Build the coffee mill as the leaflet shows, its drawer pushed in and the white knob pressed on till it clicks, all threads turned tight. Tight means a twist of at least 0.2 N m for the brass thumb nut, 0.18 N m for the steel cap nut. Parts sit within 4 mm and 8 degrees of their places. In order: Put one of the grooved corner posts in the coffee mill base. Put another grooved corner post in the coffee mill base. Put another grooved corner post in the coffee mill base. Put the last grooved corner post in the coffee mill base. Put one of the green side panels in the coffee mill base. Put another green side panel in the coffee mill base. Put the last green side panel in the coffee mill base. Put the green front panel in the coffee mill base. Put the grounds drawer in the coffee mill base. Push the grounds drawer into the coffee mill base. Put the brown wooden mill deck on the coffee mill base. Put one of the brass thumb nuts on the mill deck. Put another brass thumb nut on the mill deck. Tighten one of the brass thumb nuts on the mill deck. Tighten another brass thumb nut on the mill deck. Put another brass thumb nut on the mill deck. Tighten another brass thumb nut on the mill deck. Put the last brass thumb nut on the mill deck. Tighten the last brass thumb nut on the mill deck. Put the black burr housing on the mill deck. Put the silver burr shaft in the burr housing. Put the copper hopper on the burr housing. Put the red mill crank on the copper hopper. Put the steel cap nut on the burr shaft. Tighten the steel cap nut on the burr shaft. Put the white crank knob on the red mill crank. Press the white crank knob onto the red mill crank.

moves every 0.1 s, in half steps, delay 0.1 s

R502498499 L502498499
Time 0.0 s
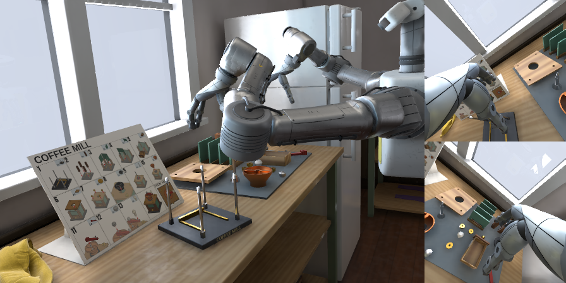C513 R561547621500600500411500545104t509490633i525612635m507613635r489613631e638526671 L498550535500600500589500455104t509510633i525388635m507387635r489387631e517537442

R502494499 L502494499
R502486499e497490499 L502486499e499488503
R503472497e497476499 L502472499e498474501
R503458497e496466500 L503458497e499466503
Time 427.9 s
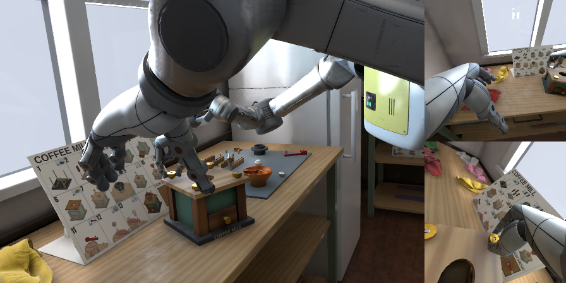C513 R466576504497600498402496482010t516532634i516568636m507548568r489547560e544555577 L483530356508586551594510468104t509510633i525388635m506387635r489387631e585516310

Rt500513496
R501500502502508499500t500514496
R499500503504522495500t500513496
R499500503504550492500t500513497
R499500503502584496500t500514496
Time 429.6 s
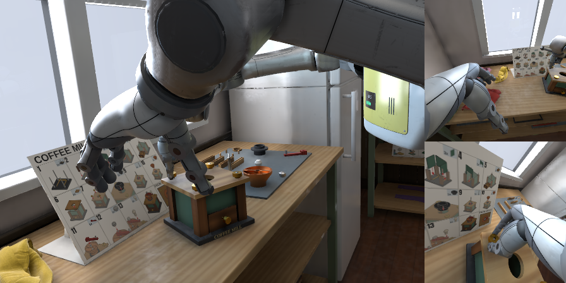C513 R466576504499600501499499600010t516532634i516568636m507548568r489547560e513511552 L483530356508586551594510468104t509510633i525388635m506387635r489387631e585516310

Rt500514496
Rt500507498i501493498e497490495
R504498502499498498500t500499500i500499500
R504498502499492498500i500501500e497480495
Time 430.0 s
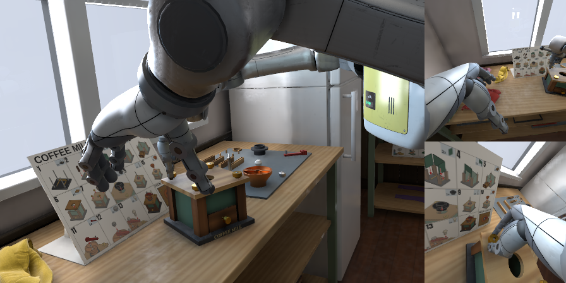C513 R466576504500600501499499600010t515531634i516568635m507548568r489547560e513510552 L483530356508586551594510468104t509510633i525388635m506387635r489387631e586516310

R501498502500482500500e497464499
R501498502498456501500t500499500i500501500e499436510
R502500503500420500500i500501500e511428531
R502496503500394500500t499495500i500505500m500500501
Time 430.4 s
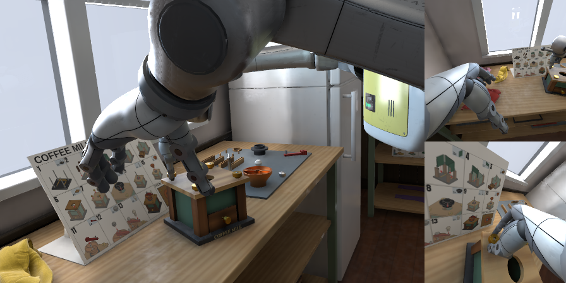C513 R466576504500600500482500598013t515529634i516569636m507548568r489547560e513502553 L483530356509586551594509468104t509510633i525388635m506387635r489387631e586517310

R505502504499386498500i500505500m500500502r500498505
R502498503497384499500m500498508
R502500503497384499500t500501500m500498508r500499506
R504500502497384499500m499499508r500499506e557490585
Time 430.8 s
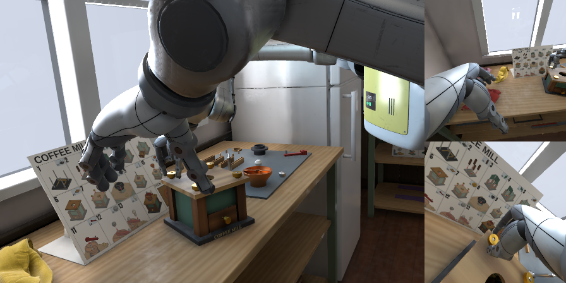C513 R466576505501600501416500555020t514525634i516574636m507548571r489545564e520495568 L483530356508586551594510468104t509510633i525388635m506387635r489387631e586516310

R504498502497384499500m499500502
R501496502496384501500m500500502r500499503e549476559
R502498503496384501500m500501502r500499502
R501498504496398501500e509438496
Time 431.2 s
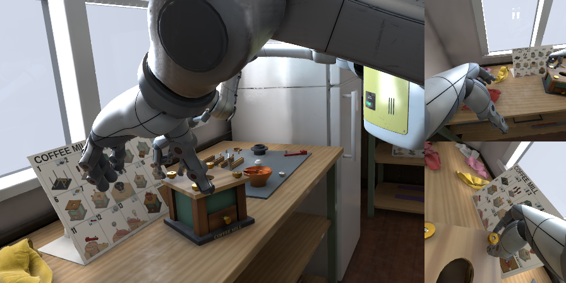C513 R466576504501600502404501472018t515526634i516575636m507546578r489544570e531491583 L483530356508586551594510468104t509510633i525388635m506387635r489387631e586516310

R499498503496424501500m500501502
R497494499496448501500
R499494498497464499500e471412423
R501496502500472500500
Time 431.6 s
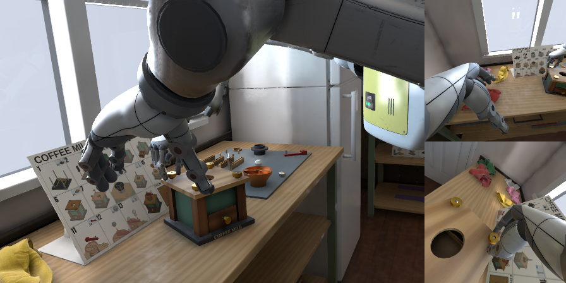C513 R466576504500600500437500422018t515526634i516575636m507547580r489543571e531476579 L483530356508586551594510468104t509510633i525388635m506387635r489387631e585516310

R498496504501476502500e471424402
R497494502499478503500e479464437
R503498501500478500500e488502479
R508502504501476497500e488518493
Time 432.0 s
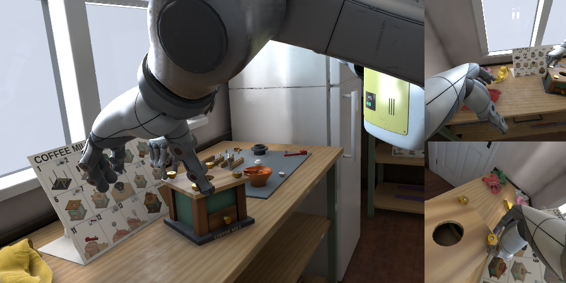C513 R465575504499600500453499412018t515526634i516575636m507547580r489543571e526462564 L483530356508586551594510468104t509510633i525388635m506387635r489387631e585516310

R506504506501464497500e484520487
R503500501499448498500e477526479
R502500499500428500500e470544477
R503500498500412500500e468564481
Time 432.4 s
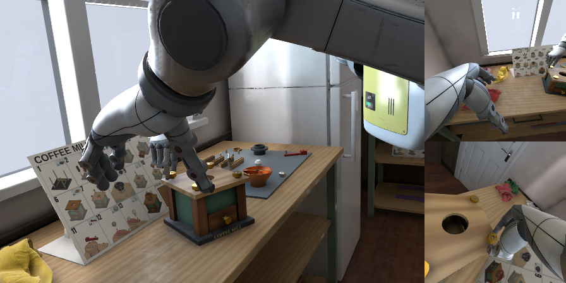C513 R466576505499600500479500402018t515526634i516575636m507547580r489543571e523466562 L483530356508586550594510468104t509510633i525388635m506387635r489387631e586516310

R503500501499398498500e462592480
R501500502501388497500e460608469
R501502504501386497500e459610450
R502502503501386497500
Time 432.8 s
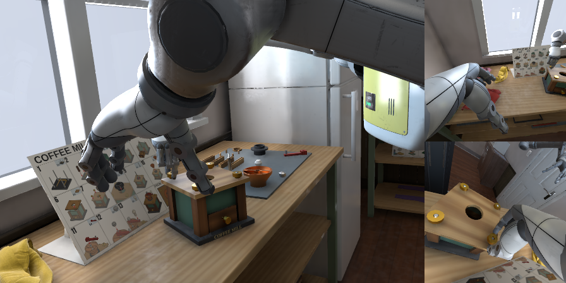C513 R466576504499600500550501414018t515526634i516575636m507547580r489543571e516481558 L483530356508586551594510468104t509510633i525388635m506387635r489387631e586516310

R503500501502386499500
R502498496500386500500
R502498496500384500500
R503498498502384499500
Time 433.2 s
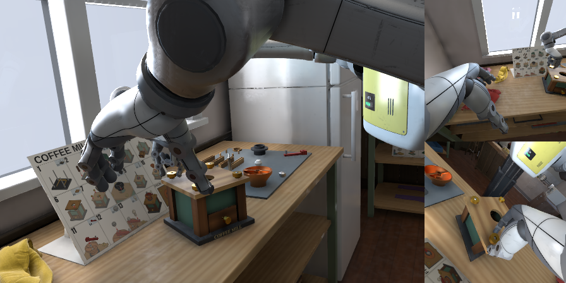C513 R466576505499600500598501480018t515526634i516575636m507547580r489543571e510491541 L483530356508586551594510468104t509510633i525388635m506387635r489387631e586516310

R503498498502384499500
R503500498502386499500
R503500498500418500500
R503498498500464500500
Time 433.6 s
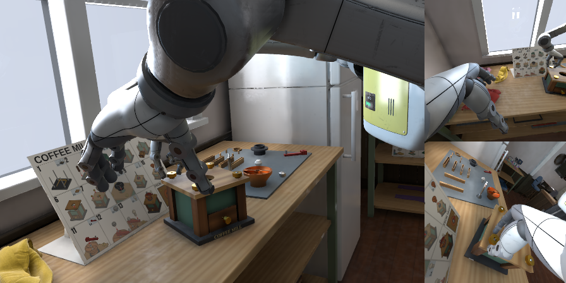C513 R466576505500600500579500561018t515526634i516575636m507547580r489543571e509485529 L483530356508586551594510468104t509510633i525388635m506387635r489387631e586516310

R502500499499490498500
hold
R503500501
Ri500498500
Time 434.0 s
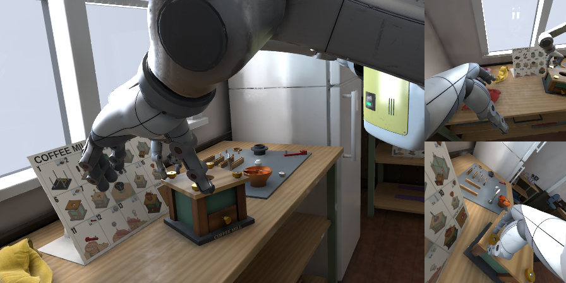C513 R466576505500600500568499573018t515526634i516575636m507547580r489543571e509483527 L483530356508586551594510468104t509510633i525388635m506387635r489387631e586516310

Rt501504500i500495500
Rt501505500i500494500
Ri500494499
Rt500504500i500493499
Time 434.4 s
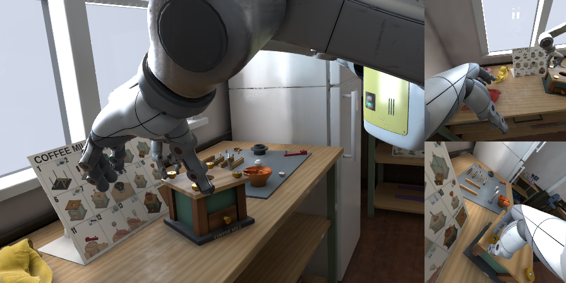C513 R466576504500600500568500573013t515529634i517571636m507547580r489543571e509483527 L483530356508586551594510468104t509510633i525388635m506387635r489387631e586516310

Rt501504500i500498499
Rt500503499i501495499m500500499
Rt501508497i502490497m500500497r500500497
R501500502500502500500t501513496i502484495m500500496
R503498501501534502500t501513496r500500497
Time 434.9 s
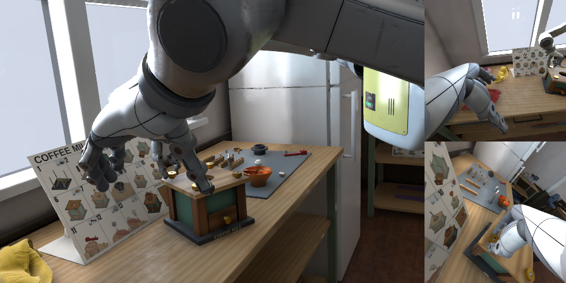C513 R466576505500600500568500573010t516532634i517569635m507547578r489543570e509483527 L483530356508586551594510468104t509510633i525388635m506387635r489387631e586516310

R503498498499578503500t501512497m500500497r500500497e494542513
R502498496498604501500t500512497m500500497r500500497
R502498499497610499500t500512497m500500497r500500497
R502498499498612501500t500511497m500500497r500501497e507530560
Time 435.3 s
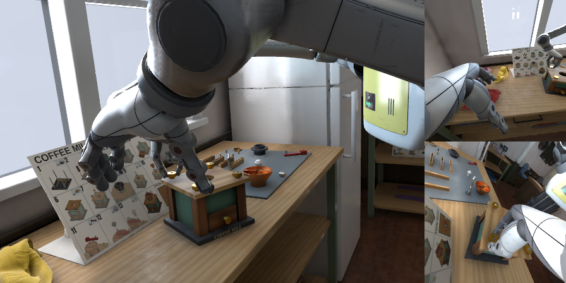C513 R466576504500600501597500523009t516533634i516569635m507548574r489543566e508489531 L483530356508586551594510468104t509510633i525388635m506387635r489387631e585516310

R502498499498612501500t500511497m500500497r500501497
R502498499498612501500t500511497m500500497r500501497
R500498500497612502500t500511497m500500497e530488595
R500500500497614502500t500511497m500500497r500501498
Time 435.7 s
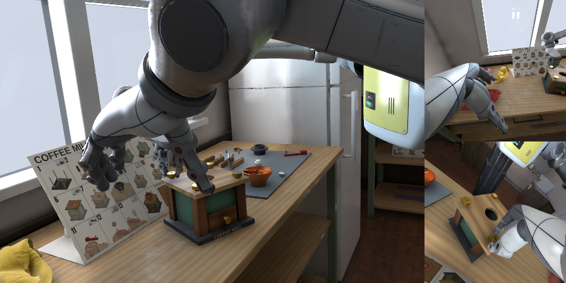C513 R467576504500600502583501445009t516533634i516569635m507548571r489545562e511492547 L483530356508586551594510468104t509510633i525388635m506387635r489387631e586516310

R500498500497614502500t500511497m500501498
R498498501497612502500t500512497r500502499e548468586
R498498501497612502500t500513497i502486496
R498498501498612504500t500513496
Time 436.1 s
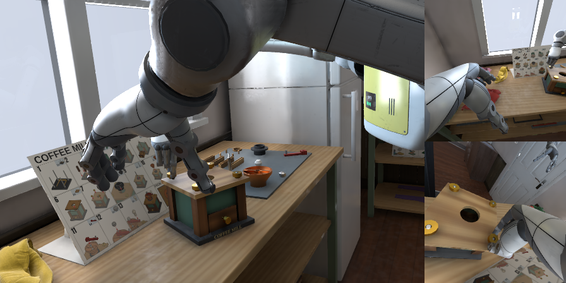C513 R467576504501600501515501401010t516532634i516568635m507549568r489546560e520485567 L483530356508586551594510468104t509510633i525388635m506387635r489387631e586516310

R498498501499612503500t500514496
R498498501499612503500t500514496
R498498501499612503500t500514496i502488496
R499498503499580503500t500514496
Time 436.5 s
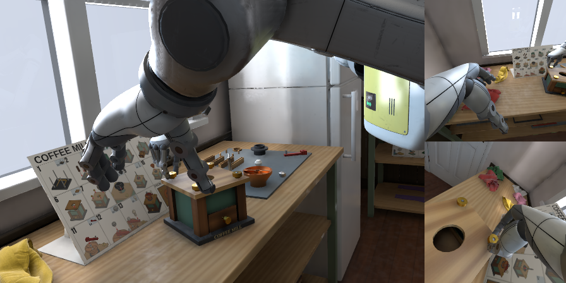C513 R466576504501600500437501423010t515531634i517567635m507549568r489547560e527473573 L483530356508586551594510468104t509510633i525388635m506387635r489387631e585516310

R501498504501534504500t501514496
Rt501515496
Rt501515496
R501498504500498500500t500514496i501490497
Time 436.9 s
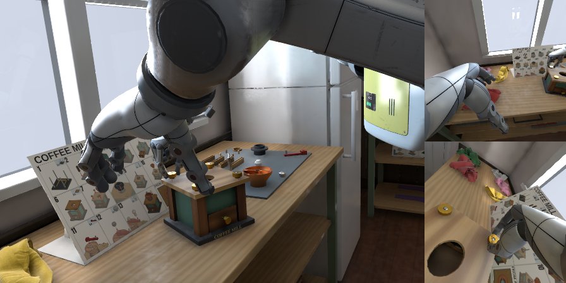C513 R466576504500600500419500442011t515531634i517567635m507549568r489547560e527465567 L483530356508586551594510468104t509510633i525388635m506387635r489387631e585516310

R502498503t500506499i500495499
R505500504500496500500t500499500i500499500
R503500505501488502500i500500499
R503500505501478502500t500499500
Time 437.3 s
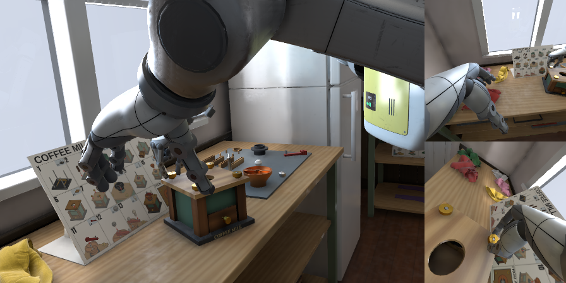C513 R467576504500600500420500440012t515530634i517569635m507549568r489547560e527465568 L483530356508586551594510468104t509510633i525388635m506387635r489387631e585516310

R504500502500448500500t500499500i500500499
R504500499499412498500t499497500i500501500
R505500504499390498500t499496500i500503501
R503500505499382498500t499496500e472574490
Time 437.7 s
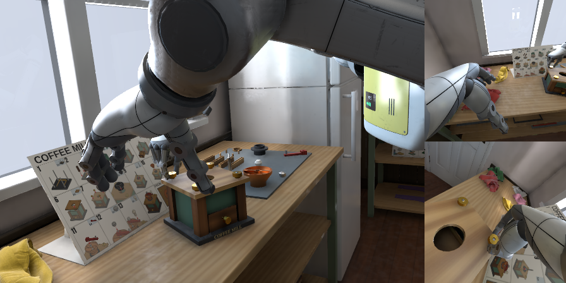C513 R467576504500600501455500411015t515528634i517570635m507549568r489547560e528474574 L483530356508586551594510468104t509510633i525388635m506387635r489387631e585516310

R502498503499382498500t500499500
R502496499499382498500
R504498499500382500500i500501500m500499504r500498504
R504498499500382500500i500501500m500499505r500498505
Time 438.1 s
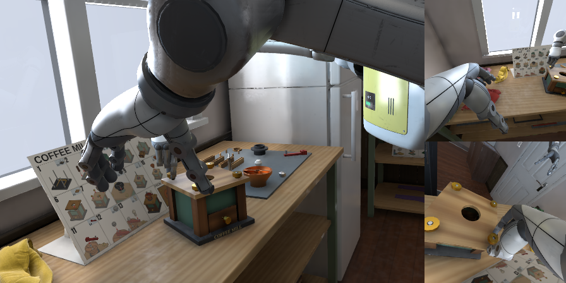C513 R466576504499600500538500408018t514526634i517572635m507549568r489547560e521486568 L483530356508586550594510468104t509510633i525388635m506387635r489387631e586516310

R506498501501382497500i500502500m500500506r500498506
R504498499503384498500m500500503r500499506e457528382
R503498501502384499500i500501500m499500502r500499505
R504496502502384499500m499500502
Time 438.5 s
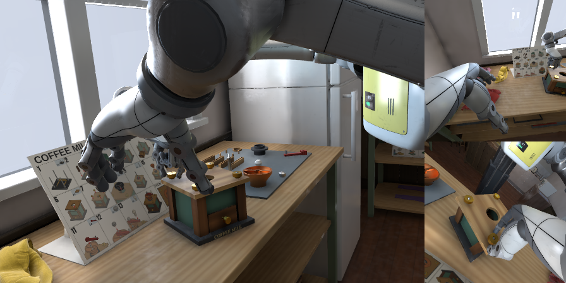C513 R466576504499600499595501468019t515526634i517574636m507548574r489544568e511493548 L483530356508586550594510468104t509510633i525388635m506387635r489387631e586516310

R506496501503384498500m500500502r500500502
R506496501504384499500m500500502r500500501e493468425
R504496502504382499500m500500502
R505496504503382498500m500500502
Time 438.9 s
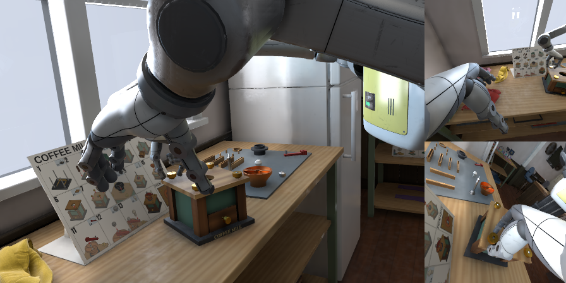C513 R466576504499600499587501550019t515526634i517575636m507547577r489544571e508489532 L483530356508586551594510468104t509510633i525388635m506387635r489387631e586516310

R505498504503382498500m500500502
R503498505502384499500m500500502e510454501
R502496503502384499500m500500502
R502496503502384499500
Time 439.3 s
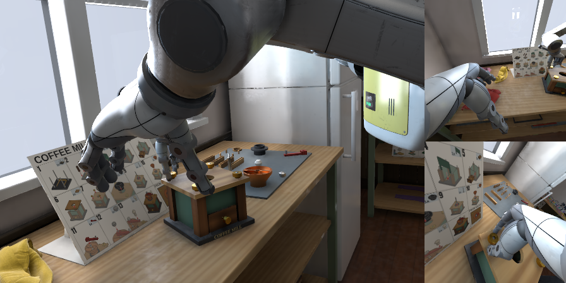C513 R467576504500600499519501598019t515526634i517575636m507547579r489544571e510477528 L483530356508586551594510468104t509510633i525388635m506387635r489387631e586516310

R502496503503384501500
R504496502501386502500
R504498502500386500500
R502498503500386500500
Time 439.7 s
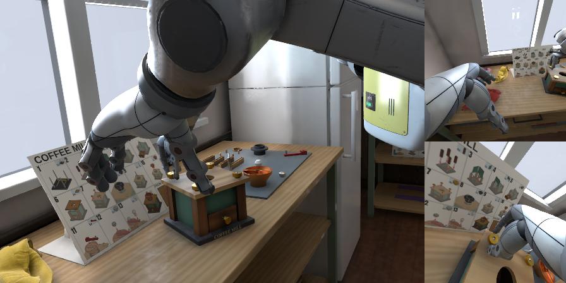C513 R467576504500600500438500578019t515526634i517575636m507547580r489544571e514466535 L483530356508586551594510468104t509510633i525388635m506387635r489387631e586516310

R502498503500386500500e527490588
R502498503500388500500
R502498503500420500500
R502498503499464503500
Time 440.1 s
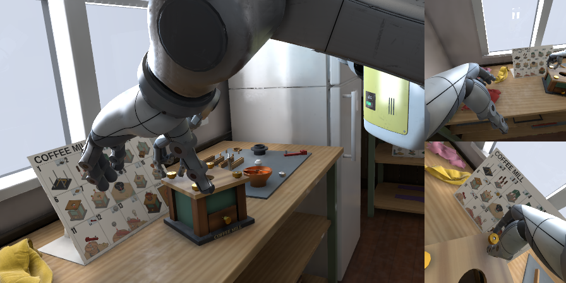C513 R467576504501600501400501508019t515526634i517575636m507547580r489544571e521462552 L483530356508586551594510468104t509510633i525388635m506387635r489387631e586516310

hold
hold
R501498504i499499500
Rt501504500i500496500
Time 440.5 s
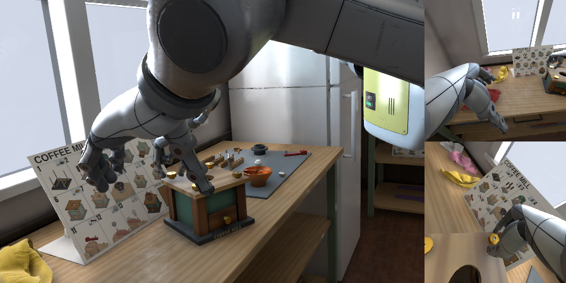C513 R467576504500600500400500500019t515526634i517575636m507547580r489544571e522461555 L483530356508586551594510468104t509510633i525388635m506387635r489387631e586516310

Ri500495500
Rt501504500i500494500
Rt500504500i500494500
Ri500499499
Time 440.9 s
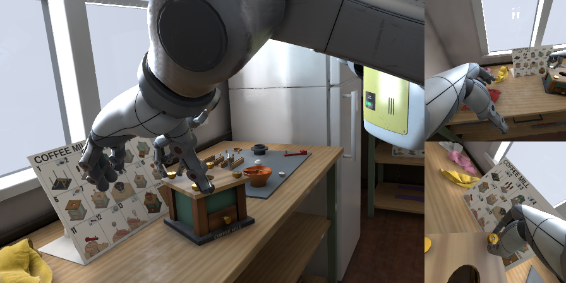C513 R467576504499600500400499500012t515530634i516570636m507547580r489544571e522461556 L483530356508586551594510468104t509510633i525388635m506387635r489387631e586516310

Rt500501500i500500499
Rt500503499i501492498
Rt501509498i502486497m500500497r500500497
Rt501513496i503483495
Rt501513496m500500496r500500497
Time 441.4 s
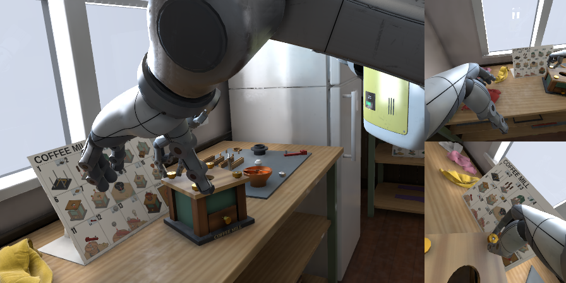C513 R466576504499600500400499500010t515532634i517568636m507547578r489544569e522461556 L483530356508586551594510468104t509510633i525388635m506387635r489387631e586516310

R503500501499534498500t501513496m500500497r500500497
R503500501499580498500t501513497m500500497r500500497
R503498498500608500500t501513497i501486496m500500497r500500497e465522422
R503498498501616502500t501513497m500500497r500501497
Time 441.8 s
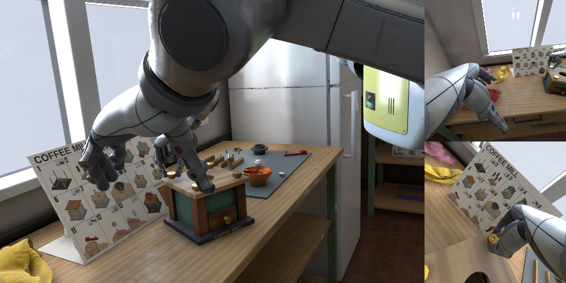C513 R466576504500600499407500537010t515532634i518567635m507548574r489544566e520463551 L483530356508586550594510468104t509510633i525388635m506387635r489387631e586516310

R503498498503618501500t501513496m500500497r500501497
R502498499502618499500t501513496m500500497r500501497
R502498499500616500500t501513496m500500497
R503498501500616500500t501513496i502485495m500500497r500501498
